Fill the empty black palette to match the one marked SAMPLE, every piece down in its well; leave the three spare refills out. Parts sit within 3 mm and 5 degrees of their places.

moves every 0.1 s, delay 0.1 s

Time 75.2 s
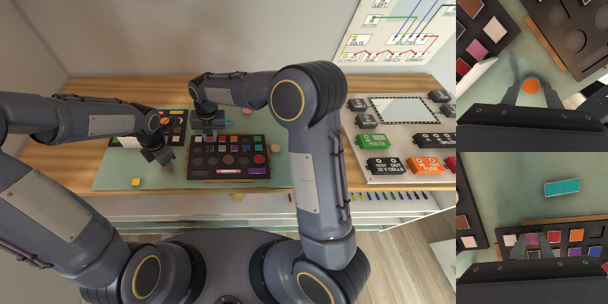C556 R483647363500600500600500504029e530551313 L446648335500600500573500432048e426535282 E499556

hold
hold
hold
R500495499 L501495500
R500488499 L501488500
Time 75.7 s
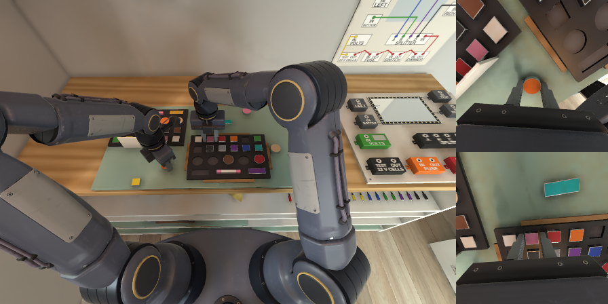C556 R483647363500600500600500504031e530551313 L446648335500600500573500432034e426535282 E499556

R506485505 L506484500500499500500
R515487514 L515484500500497500500
R525491524500501500517 L525487502500495501500
R531494531 L533491503500494501500
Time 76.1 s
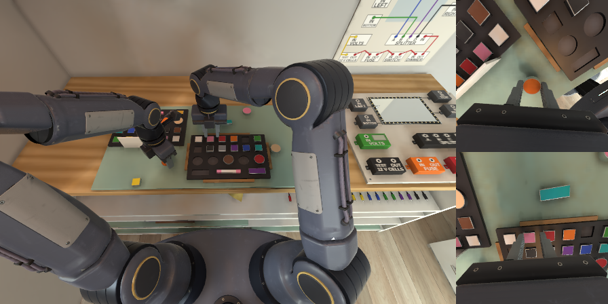C556 R486642366500600500600500504031e533550313 L449642336500600500574500433034e426534279 E499556

R534497534 L538494503500494500500
R535498535 L540496503500494499500
R535500534 L540498504500495499500
R535501534 L539500503500495500500
